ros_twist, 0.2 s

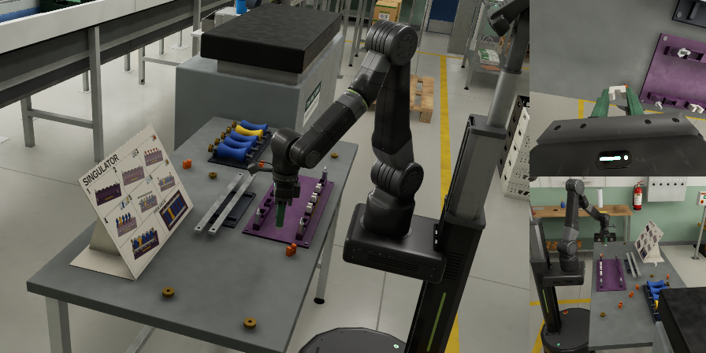R 350 269 133, 0 0 -100, 28 -96 0, 29. Base. Camera 93 1577 916, 21 -87 -44, -96 -27 9

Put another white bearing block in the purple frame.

twist: {linear: {x: -0.061, y: -0.237, z: 0.000}, angular: {x: 0.03, y: 0.00, z: -0.39}}
gripper: {position: 0.000}
cmd_vel: {linear: {x: 0.000, y: 0.000}, angular: {z: 0.00}}
